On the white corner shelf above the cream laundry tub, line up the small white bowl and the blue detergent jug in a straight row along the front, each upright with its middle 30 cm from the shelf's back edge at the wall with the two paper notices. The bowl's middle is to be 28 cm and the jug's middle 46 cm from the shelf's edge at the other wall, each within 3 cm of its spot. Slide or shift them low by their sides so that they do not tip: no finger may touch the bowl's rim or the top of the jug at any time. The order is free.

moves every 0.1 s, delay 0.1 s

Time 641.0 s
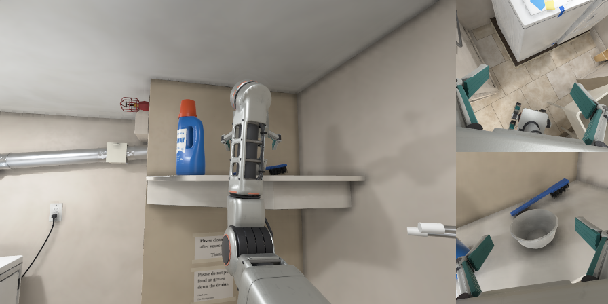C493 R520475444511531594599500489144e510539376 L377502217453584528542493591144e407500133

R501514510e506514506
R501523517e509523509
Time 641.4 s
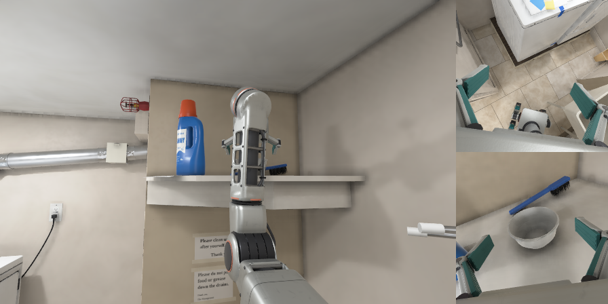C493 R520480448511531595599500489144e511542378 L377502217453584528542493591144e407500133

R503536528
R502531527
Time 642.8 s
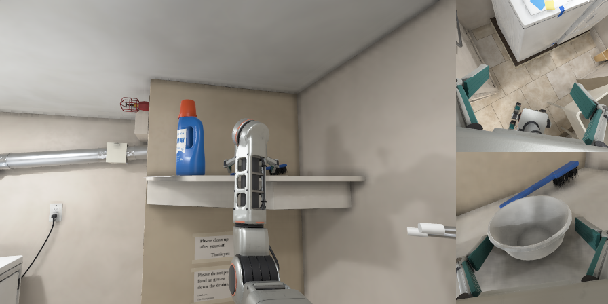C493 R522494462511531594599500489137e513556381 L377502217453584528542493591144e407500133

R500500500500500500461
hold
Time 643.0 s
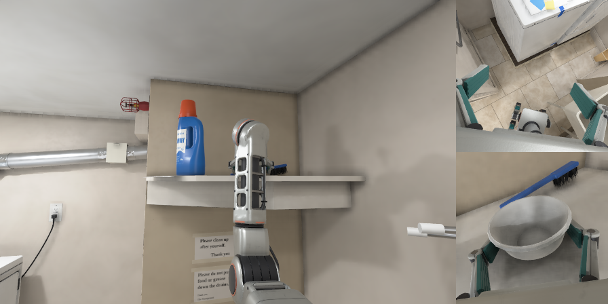C493 R522494462511531594599500489105e513556381 L377502217453584528542493591144e407500133

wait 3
R505500498
R511500495
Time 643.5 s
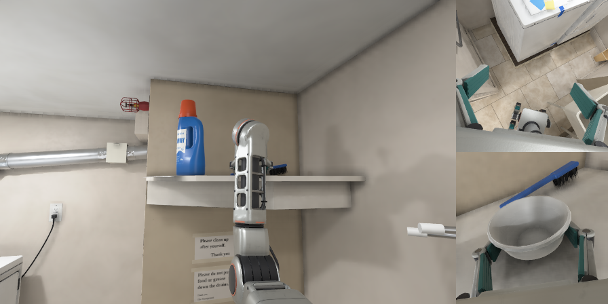C493 R522494462511531594599500489105e513556381 L377502217453584528542493591144e407500133

R521499491e515502503
R529499488e520502504
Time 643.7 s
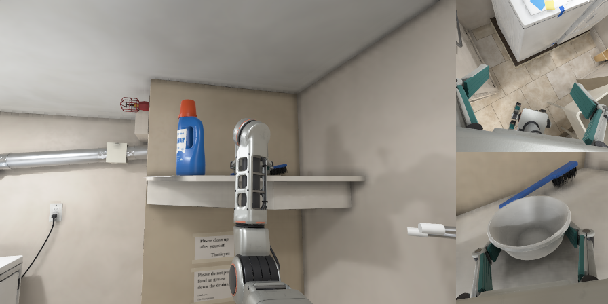C493 R524494461511531595599500489105e515556381 L377502217453584528542493591144e407500133

R534499485e522502504
R536499483e525502504
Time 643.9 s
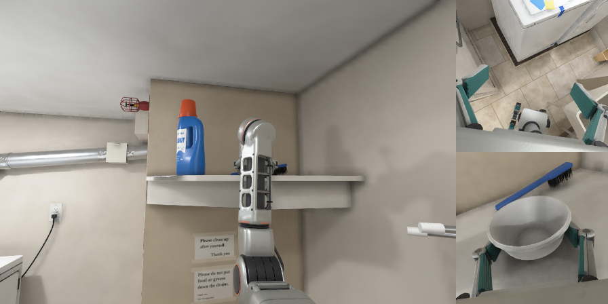C493 R528493459511531595599500488105e519556382 L377502217453584528542493591144e407500133

R536500483
R534501484
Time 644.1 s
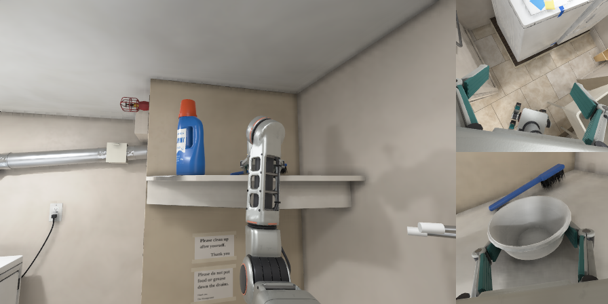C493 R534493457511530595599500489105e522557383 L377502217453584528542493591144e407500133

R529501487
R522501491
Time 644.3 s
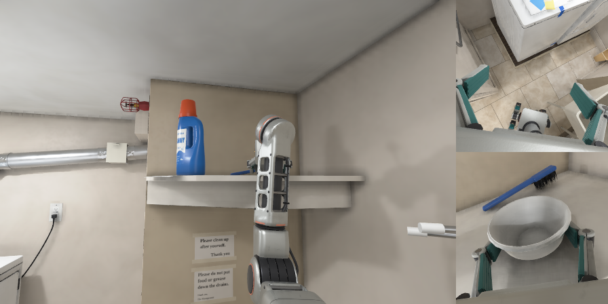C493 R539493454511531595599500489105e526557383 L377502217453584528542493591144e407500133

R513500494
hold
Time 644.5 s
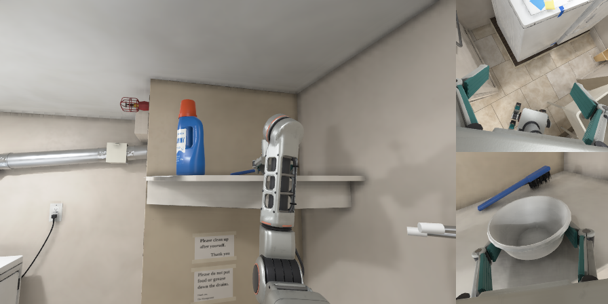C493 R542494453511531595599500489105e527557383 L377502217453584528542493591144e407500133

hold
hold
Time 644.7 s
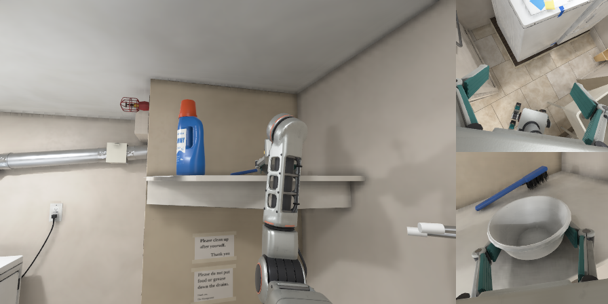C493 R543494452511531594599500489105e528557383 L377502217453584528542493591144e407500133

hold
R500500500500500500539
hold
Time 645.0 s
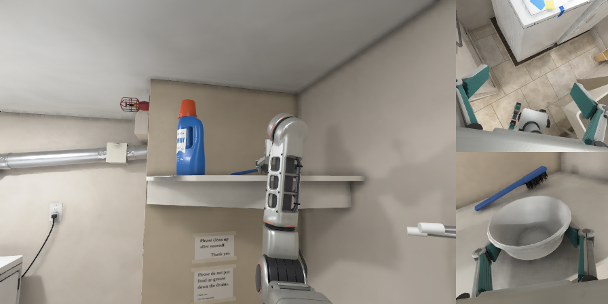C493 R544494452511531594599500489105e528557383 L377502217453584528542493591144e407500133

hold
hold
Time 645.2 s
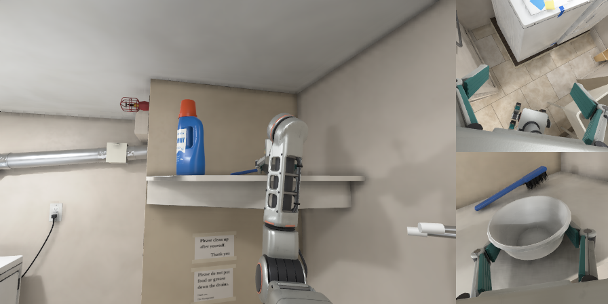C493 R544494452511531594599500489128e528557383 L377502217453584528542493591144e407500133

hold
hold
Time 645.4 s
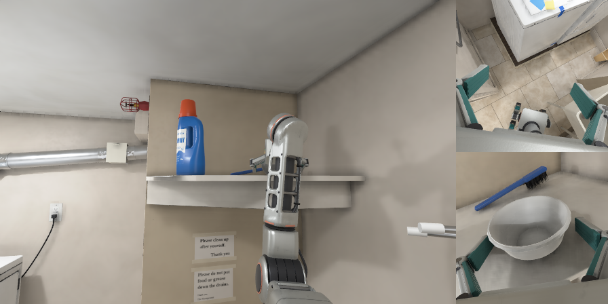C493 R544494452511531594599500489144e528557383 L377502217453584528542493591144e407500133

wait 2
R500493494
R499483488
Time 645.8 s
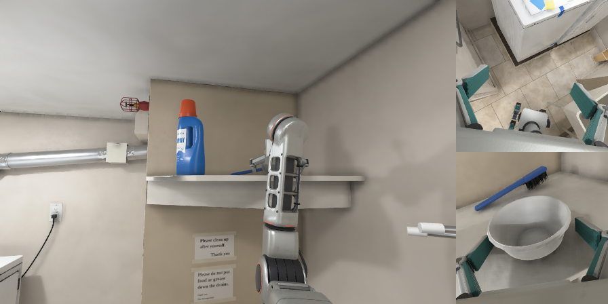C493 R543493452511531594599500489144e528557383 L377502217453584528542493591144e407500133

R498471479
R496461472
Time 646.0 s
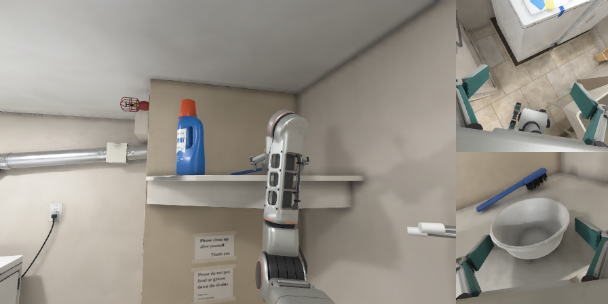C493 R543490449511531594599500489144e528553382 L377502217453584528542493591144e407500133

R492455467
R487454465
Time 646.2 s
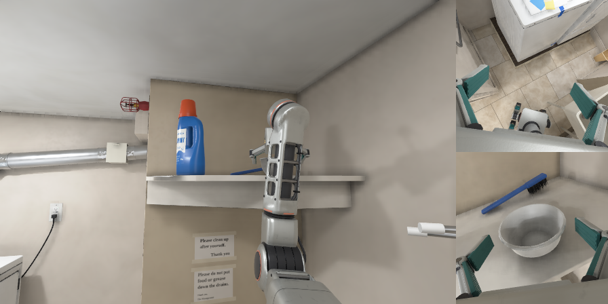C493 R543485446511531594599500489144e527550382 L377502217453584528542493591144e407500133

R479461470501494500500e476460486
R473470477501488500500e469467485
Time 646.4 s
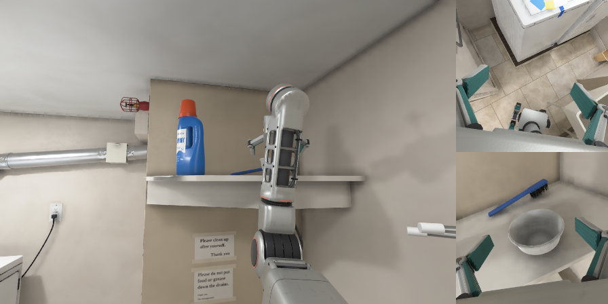C493 R539476439510531594599500490144e524539379 L377502217453584528542493591144e407500133

R467481486501482500500e467476486
R464490492500479500500e466481486
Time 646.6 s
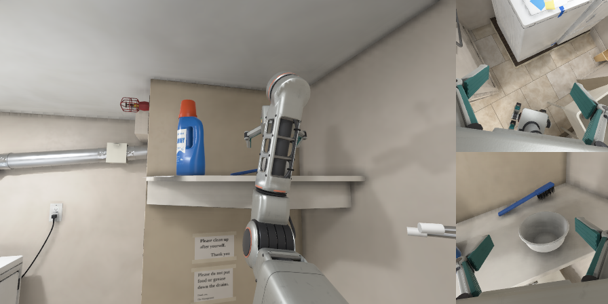C493 R535472436501531595600500499144e518535377 L377502217453584528542493591144e407500133

R459496496500477500500e463485485
R456500498500477500500e460486483
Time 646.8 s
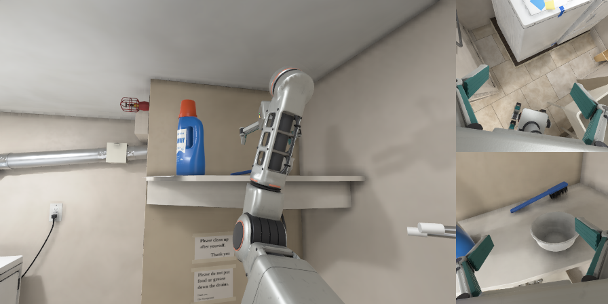C493 R530472436493531595600500508144e516534376 L377502217453584528542493591144e407500133

R453502500500476500500e459486480
R452504501500476500500e461485478
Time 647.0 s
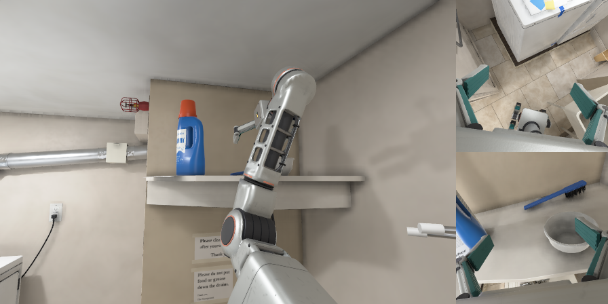C493 R522472436477531592597500524144e506530372 L377502217453584528542493591144e407500133

R451504501500476500500e463482475
R452504501500476500500e466480473
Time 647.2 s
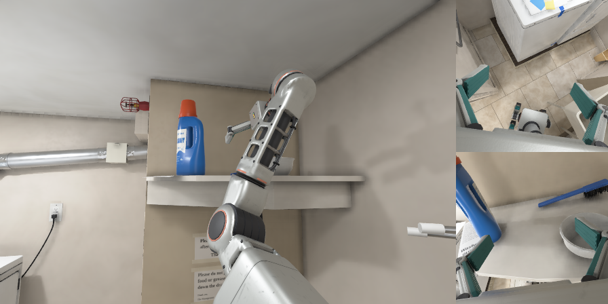C493 R514472436465531589593500536144e501527368 L377502217453584528542493591144e407500133

R452504500500476500500e470478472
R452504500500477499500e476477472
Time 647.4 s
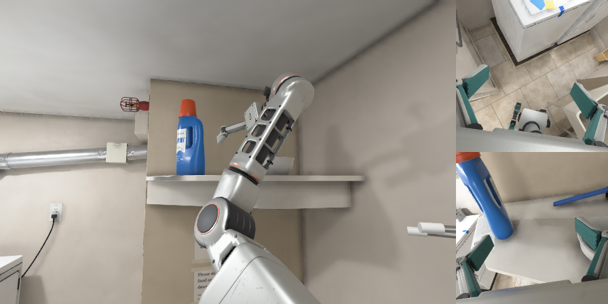C493 R507473436454531583587501549144e495524364 L377502217453584528542493591144e407500133

R455504500500478499500e482478475
R459503500500480499500e488480478
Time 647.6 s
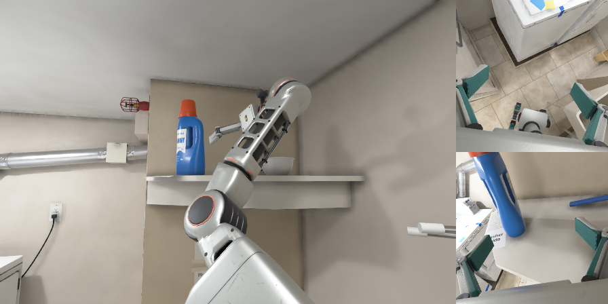C493 R501473436446531578582500557144e494522362 L377502217453584528542493591144e407500133

R468502499500484500500e493483483
R476502499500489500500e495487487
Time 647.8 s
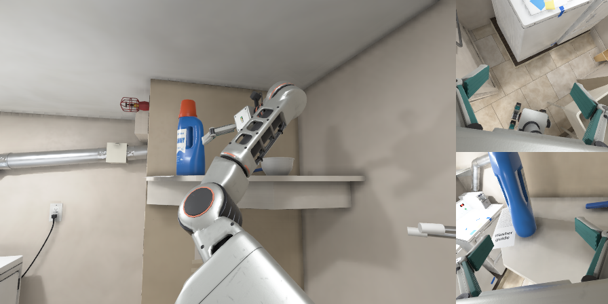C493 R494474436436531571574500567144e491517357 L377502217453584528542493591144e407500133

R485501499500493500500
hold
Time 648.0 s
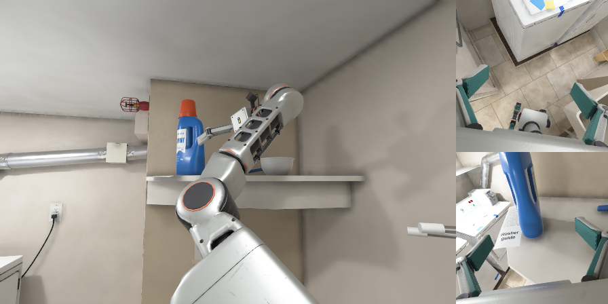C493 R490474436433531567571500571144e490516356 L377502217453584528542493591144e407500133

hold
hold
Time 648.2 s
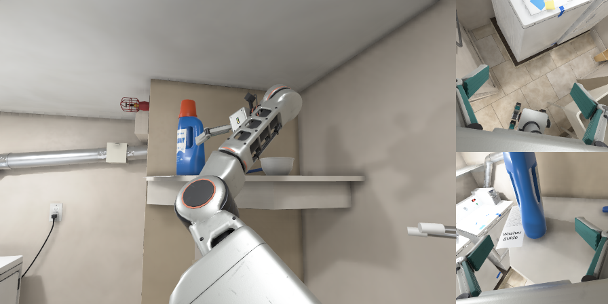C493 R490474436432531567570500571144e490515355 L377502217453584528542493591144e407500133

hold
hold
R493505506
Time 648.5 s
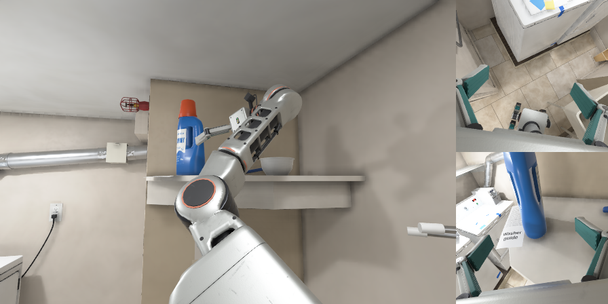C493 R490474436432531567570500571144e490515355 L377502217453584528542493591144e407500133

R486512514
R477520523
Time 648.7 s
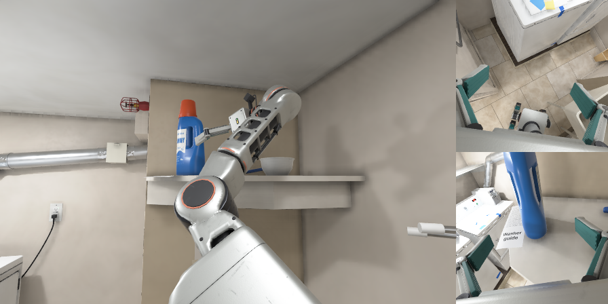C493 R488475438432531567570500571144e489517356 L377502217453584528542493591144e407500133

R471525529
R468526532
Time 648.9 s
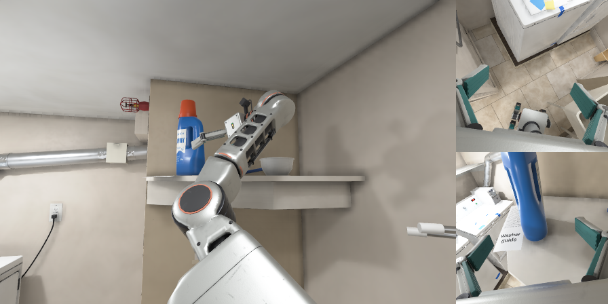C493 R485478441432531567570500571144e489518356 L377502217453584528542493591144e407500133

R468525531
R471520528
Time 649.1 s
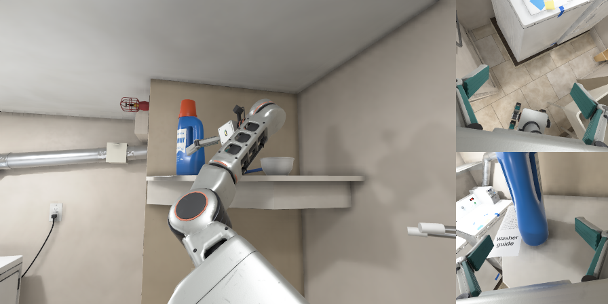C493 R479483447432531566570500572144e486523358 L377502217453584528542493591144e407500133

R474516524
R477511521
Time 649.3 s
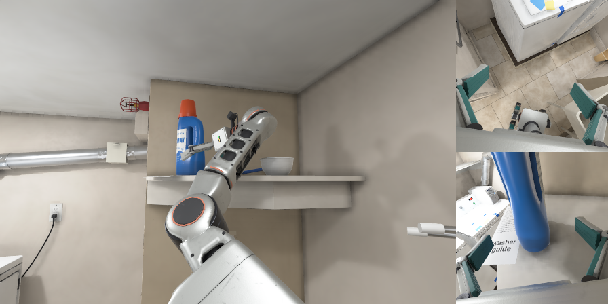C493 R475486451432531566570500572144e485525358 L377502217453584528542493591144e407500133

R479509520
R480508519
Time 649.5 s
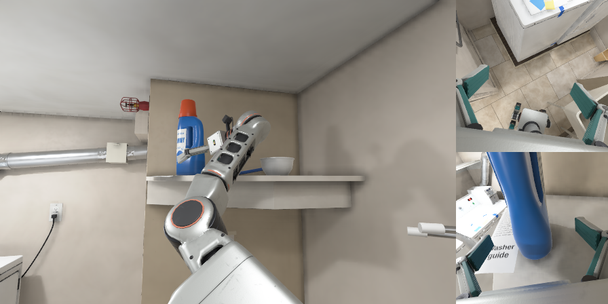C493 R471488455432531566570500572144e485525359 L377502217453584528542493591144e407500133

R483507517
R488505512
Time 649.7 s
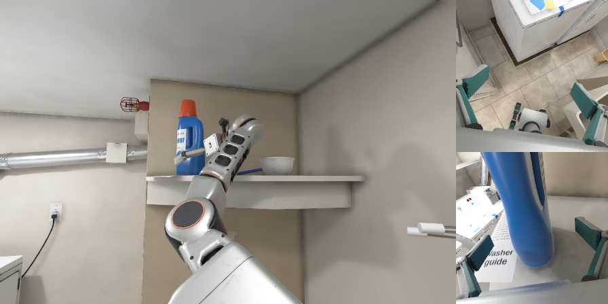C493 R468489458432531566570500572144e485526359 L377502217453584528542493591144e407500133

hold
hold
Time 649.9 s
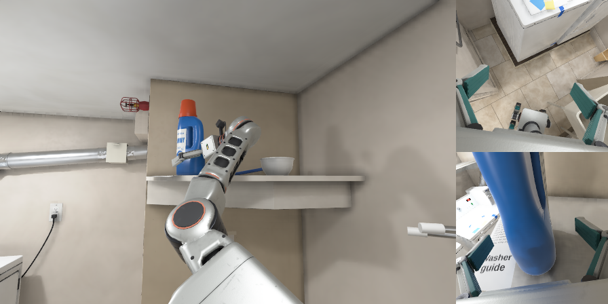C493 R467489459432531566570500572144e485526359 L377502217453584528542493591144e407500133

R499500500500500500460
R500500500500500500460
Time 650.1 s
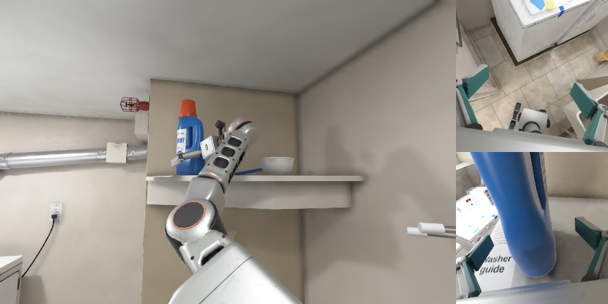C493 R467489459432531566570500571144e485526359 L377502217453584528542493591144e407500133

R500500500500500500460
R500499500500500500460
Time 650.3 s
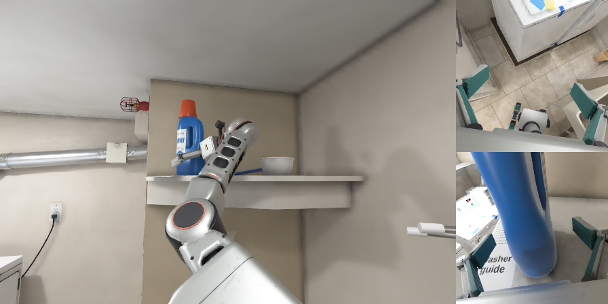C493 R467490459432531566570500571114e485526359 L377502217453584528542493591144e407500133

R500499500500500500460
R500500500500500500460
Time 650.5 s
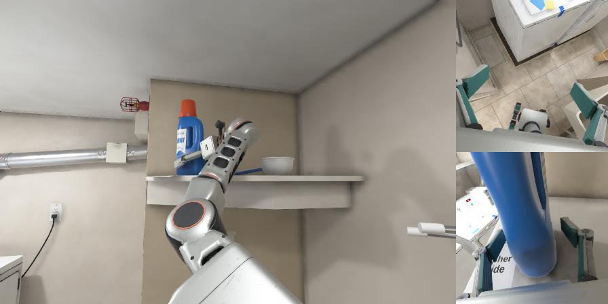C493 R467489459432531566570500572097e485526359 L377502217453584528542493591144e407500133

R500500500500500500463
hold
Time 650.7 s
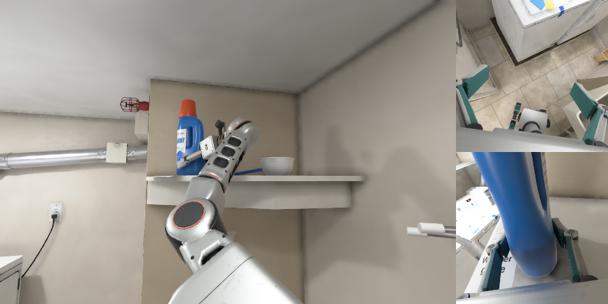C493 R467489459432531566570500572073e485526359 L377502217453584528542493591144e407500133

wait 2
R506500498501501500500
R512500495501503500500
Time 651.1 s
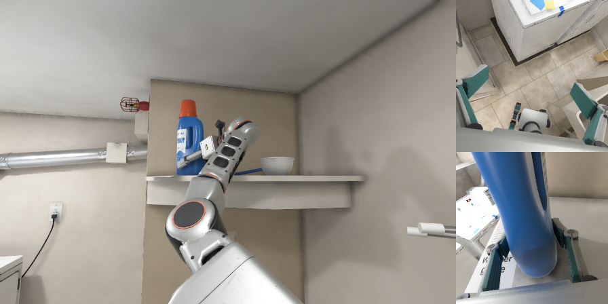C493 R467489459432531566570500572073e485526359 L377502217453584528542493591144e407500133

R521500490501506500500
R530500485500509500500
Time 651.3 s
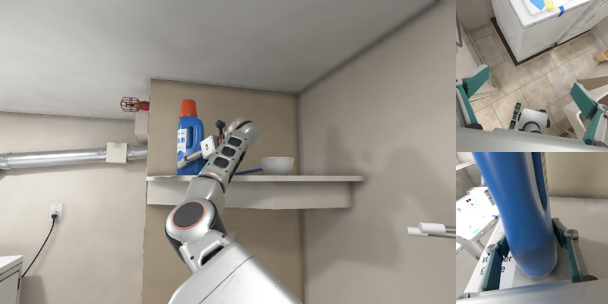C493 R468489458433531567571500571073e484527359 L377502217453584528542493591144e407500133

R535500483500510500500
R537500482500511500500
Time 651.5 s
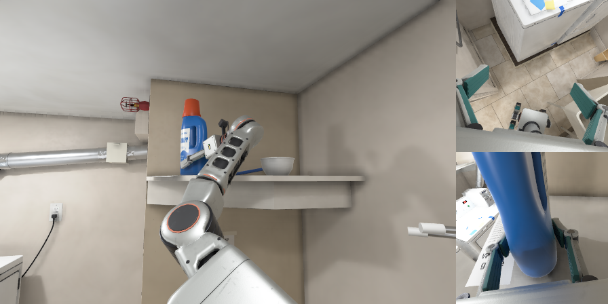C493 R471489456435531570573500568073e483527358 L377502217453584528542493591144e407500133

R538500481500511500500
R539500480500511500500
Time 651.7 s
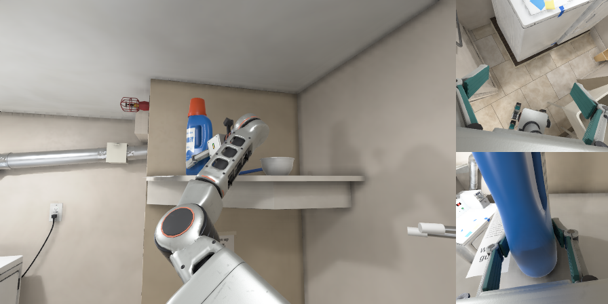C493 R478489453441531574578500562073e480529357 L377502217453584528542493591144e407500133

R540500480500511500500
R540500480500511500500
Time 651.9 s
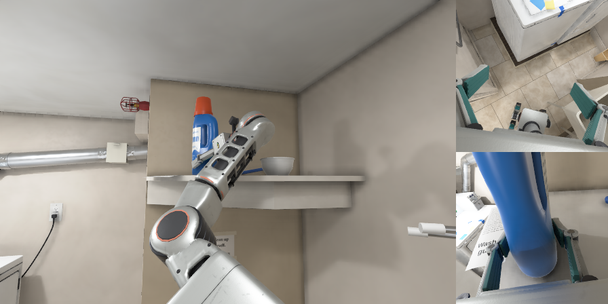C493 R483489450444531577581500559073e480530357 L377502217453584528542493591144e407500133

R538500481500511500500
R535500483500510500500
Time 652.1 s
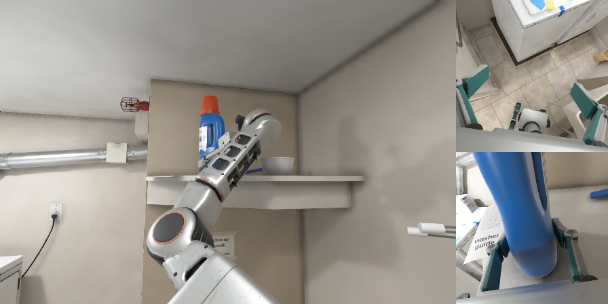C493 R490489446450531581585500553073e478530356 L377502217453584528542493591144e407500133

R529500486500509500500
R523500489500507500500
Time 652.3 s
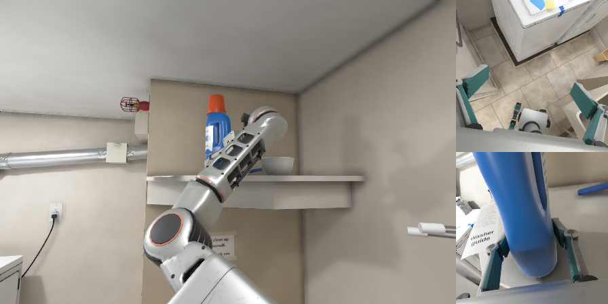C493 R495489444455531584588500548073e478530355 L377502217453584528542493591144e407500133

R515500493
hold
